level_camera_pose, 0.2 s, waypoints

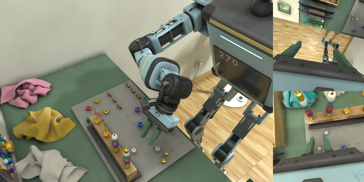R 38 622 384, -40 86 -33, -64 -1 77, 28. L 390 391 252, 0 100 0, -57 0 82, 110. Base. Camera 743, 0 72 70, 100 0 0
R510655346460586467436499577028 L598598313500600500443500582110 B500500500

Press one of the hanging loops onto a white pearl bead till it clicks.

R521663345462586466432499574028
